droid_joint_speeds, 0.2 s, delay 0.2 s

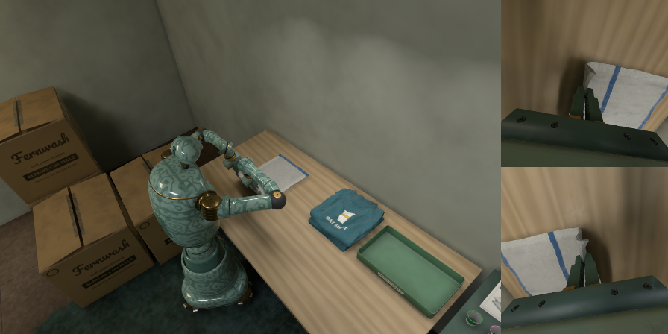R joints 92 33 -82 126 118 -120 42, 415 -101 135, 16 0 -99, -99 0 -16, 5. L joints 91 33 -81 126 118 -123 43, 416 102 133, 17 1 -99, 99 0 17, 5. Torso joints 266. Base. Camera -178 -1202 1428, 35 66 -67, 81 -58 -14

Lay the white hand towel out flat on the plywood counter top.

[-0.03, 0.00, 0.01, -0.06, -0.02, 0.00, -0.06, 0.96, -0.03, -0.01, 0.01, -0.06, -0.02, 0.00, -0.06, 0.96, 0.000, -0.193, 0.000, 0.00]
